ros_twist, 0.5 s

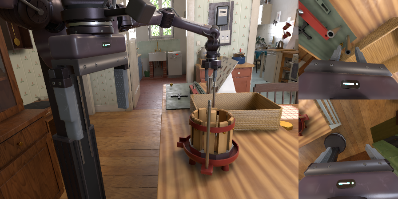R 392 -349 337, 0 0 -100, 0 -100 0, 110. L 439 631 182, 0 0 -100, 91 -42 0, 44. Base. Camera 584 -566 447, -42 85 -31, 91 42 -6

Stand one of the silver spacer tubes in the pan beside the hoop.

right_twist: {linear: {x: 0.000, y: 0.000, z: 0.000}, angular: {x: 0.00, y: 0.00, z: 0.00}}
right_gripper: {position: 0.110}
left_twist: {linear: {x: -0.001, y: 0.000, z: 0.000}, angular: {x: 0.00, y: 0.00, z: 0.00}}
left_gripper: {position: 0.007}
cmd_vel: {linear: {x: 0.000, y: 0.000}, angular: {z: 0.000}}
